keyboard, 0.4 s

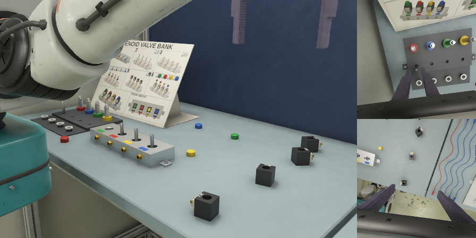R 159 30 566, 0 100 0, 80 0 -61, 128. L -419 263 1221, 0 100 0, 69 0 -72, 31. Base. Camera 339, 0 28 96, 100 -1 0

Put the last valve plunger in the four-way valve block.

L> f13
